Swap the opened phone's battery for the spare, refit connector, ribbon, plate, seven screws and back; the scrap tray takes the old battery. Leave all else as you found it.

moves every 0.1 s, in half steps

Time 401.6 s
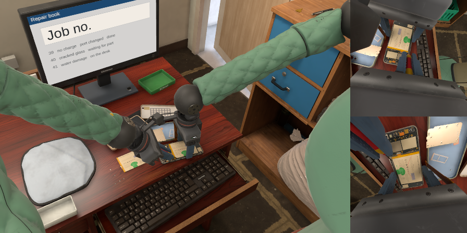C546 R513709415500600500465500594068e624599438 L502703402563574524536500407013e402568335

L501490496
L500490497
R501508496 L498490499
R501506496 L495492503500500497500
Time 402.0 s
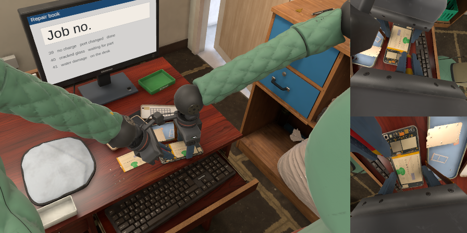C546 R513709415500600500465500594068e624599438 L502701402563574524536500407013e402567334

L492494506502500494500
L485496511504500490500
L480500514506500487500
L477502517506500484500
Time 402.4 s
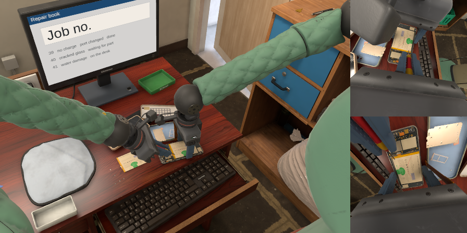C546 R513709415500600500465500594068e624599438 L499701405568569525535500406013e395574329

L478504516506500484500
L484504513506500487500
L488502508505500491500
hold
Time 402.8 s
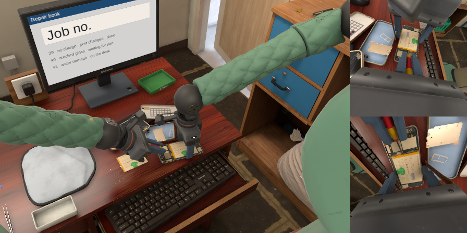C546 R513709415500600500465500594068e624599438 L495702408574562528535500406013e388587322

L498498499
hold
hold
hold
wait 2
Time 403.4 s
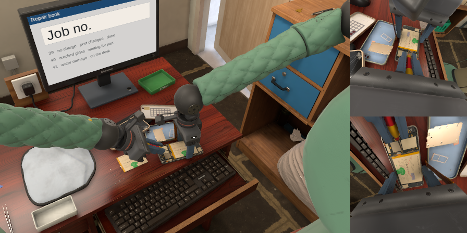C546 R514709415500600500465500593068e624599438 L495702408574561528535500406013e387588322

L499500502
L499502502500502500500
L502504501
L503504500
